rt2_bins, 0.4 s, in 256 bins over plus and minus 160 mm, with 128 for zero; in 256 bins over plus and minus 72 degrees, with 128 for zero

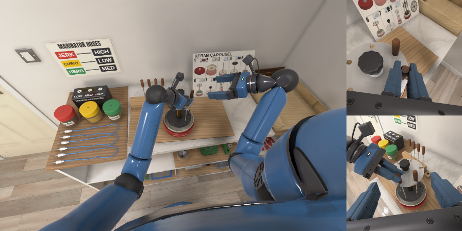R 476 -331 1278, 62 61 -49, 70 -71 0, 94. L 527 -238 1179, 30 -69 -66, -92 -40 -1, 15. Base. Camera 100 -23 1709, 56 -19 -81, -32 -95 0

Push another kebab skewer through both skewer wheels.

0 128 128 128 128 128 128 0 128 128 126 128 128 128 236 128 128 128
